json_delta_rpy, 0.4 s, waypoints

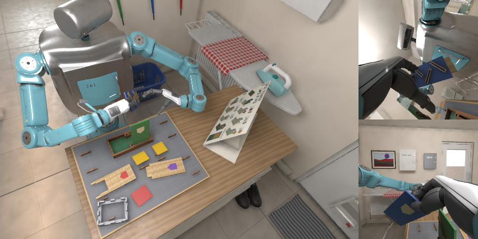R 360 68 1122, -58 60 -55, 37 80 47, 0, tips 16 38 124, 22 53 125, 5 53 126. L 379 180 1071, -22 -80 -56, 55 38 -75, 96, tips 15 12 123, 21 -105 124, 4 -106 125. Base. Camera 954 -114 1814, -47 39 -79, 51 85 12

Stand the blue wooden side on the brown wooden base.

{"right": {"position": {"x": -7.4, "y": -16.3, "z": 21.7}, "rotation": {"roll": -15.5, "pitch": 1.9, "yaw": -7.0}, "thumb": {"thumb_x": 2.1, "thumb_y": 27.4, "thumb_z": -12.6}, "index": {"index_x": -2.0, "index_y": -16.0, "index_z": -7.0}, "middle": {"middle_x": 0.6, "middle_y": -11.3, "middle_z": -6.0}}, "left": {"position": {"x": 60.4, "y": 16.2, "z": -17.4}, "rotation": {"roll": -3.8, "pitch": 11.0, "yaw": 12.6}, "thumb": {"thumb_x": 0.2, "thumb_y": -0.3, "thumb_z": 0.5}, "index": {"index_x": -0.1, "index_y": -0.1, "index_z": -0.3}, "middle": {"middle_x": 0.1, "middle_y": -0.2, "middle_z": 0.0}}, "base": {"forward": 0.0, "left": -0.2, "turn_left": 0.0}}
